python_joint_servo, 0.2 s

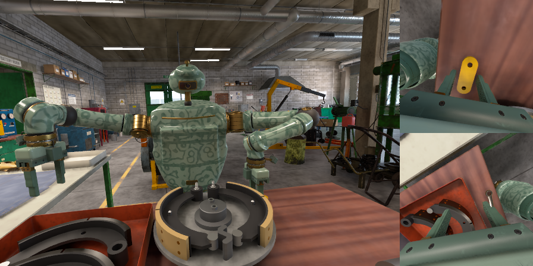R joints 140 66 -120 97 -113 111 -91, 510 -413 153, -1 -1 -100, -99 14 1, 74. L joints 114 62 -113 135 -125 91 -38, 390 245 14, 0 0 -100, 99 11 0, 47. Torso joints 201. Base. Camera 1040 13 358, -99 4 -14, 5 100 -4
right.servo_j([2.437, 1.158, -2.096, 1.692, -1.972, 1.943, -1.587])
right.gripper.move(0.074)
left.servo_j([1.993, 1.075, -1.980, 2.356, -2.175, 1.592, -0.655])
left.gripper.move(0.047)
torso.move(0.201)
base.move(0.000, 0.000, 0.000)

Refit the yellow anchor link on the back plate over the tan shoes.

left.servo_j([1.990, 1.074, -1.981, 2.354, -2.177, 1.589, -0.654])
left.gripper.move(0.007)
